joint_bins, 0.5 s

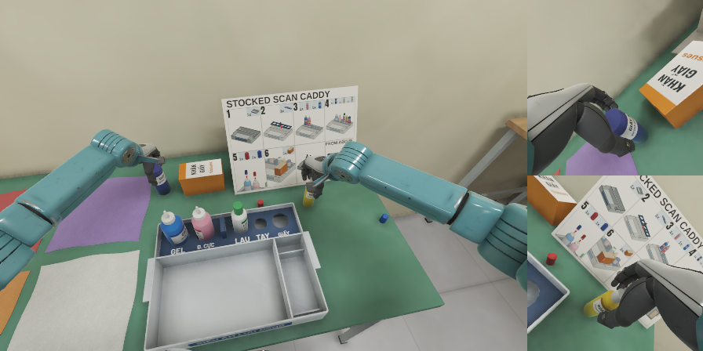R joints 55 30 -71 82 35 -54 42, 563 -140 92, 0 0 -100, 96 26 0, 55, tips 15 12 125, 22 82 125, 4 82 126. L joints 48 33 -46 64 31 -54 35, 616 332 89, 0 1 -100, -99 -17 0, 66, tips 15 -6 124, 21 -88 125, 4 -88 125. Torso joints 412. Base. Head 0 49. Camera 115 0 646, 66 0 -75, 0 -100 0

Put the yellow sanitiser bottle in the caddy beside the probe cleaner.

125 125 127 123 125 133 128 145 128 128 128 128 128 128 128 128 128 128 128 128 128 128 128 128 178 128 128 128 128 128 128 128 128 128 128 128 128 128 128 128
